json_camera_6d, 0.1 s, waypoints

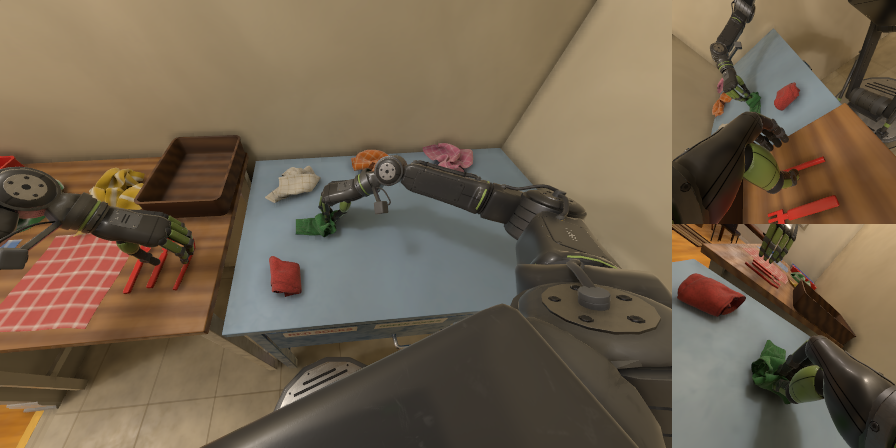R -17 -18 666, -22 59 78, -97 -20 -12, 0, tips 16 36 125, 22 52 126, 3 50 127, -12 47 122, -28 49 109. L -359 75 500, 0 62 78, -99 12 -10, 44, tips 15 -17 124, 21 -76 126, 4 -76 125, -13 -77 122, -28 -79 109. Base. Head -22 52. Camera 1374, 0 -61 -79
{"right": {"position": [-0.017, -0.018, 0.666], "rotation": [-0.080, 0.781, -0.619, -0.972, -0.198, -0.125], "gripper": 0.000, "thumb": [0.016, 0.036, 0.125], "index": [0.022, 0.052, 0.126], "middle": [0.003, 0.050, 0.127], "ring": [-0.012, 0.047, 0.122], "little": [-0.028, 0.049, 0.109]}, "left": {"position": [-0.359, 0.075, 0.500], "rotation": [0.156, 0.772, -0.616, -0.988, 0.121, -0.100], "gripper": 0.044, "thumb": [0.015, -0.017, 0.124], "index": [0.021, -0.076, 0.126], "middle": [0.004, -0.076, 0.125], "ring": [-0.013, -0.077, 0.122], "little": [-0.028, -0.079, 0.109]}, "base": [0.000, 0.000, 0.000], "head": [-0.384, 0.909]}

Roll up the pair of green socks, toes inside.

{"right": {"position": [-0.028, -0.025, 0.657], "rotation": [-0.065, 0.785, -0.616, -0.997, -0.074, 0.011], "gripper": 0.000, "thumb": [0.022, 0.083, 0.098], "index": [0.018, 0.025, 0.112], "middle": [0.005, 0.034, 0.118], "ring": [-0.012, 0.047, 0.122], "little": [-0.028, 0.049, 0.109]}, "left": {"position": [-0.359, 0.076, 0.499], "rotation": [0.170, 0.771, -0.614, -0.985, 0.132, -0.108], "gripper": 0.044, "thumb": [0.015, -0.017, 0.124], "index": [0.021, -0.076, 0.126], "middle": [0.004, -0.076, 0.125], "ring": [-0.013, -0.077, 0.122], "little": [-0.028, -0.079, 0.109]}, "base": [0.000, 0.000, 0.000], "head": [-0.382, 0.909]}
